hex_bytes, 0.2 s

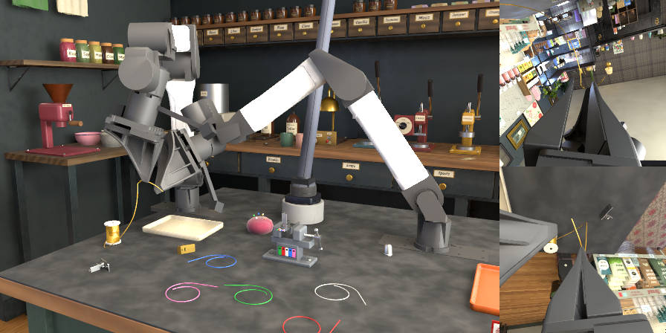R -191 164 802, -31 95 -10, -3 -11 -99, 0. L -169 194 836, -60 17 -78, 65 -46 -60, 20. Camera 1179, 0 18 98, 100 0 0

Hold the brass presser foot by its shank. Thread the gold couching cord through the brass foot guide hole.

85A83C8218459598D3FFF8248407F37DF8895D0BBB
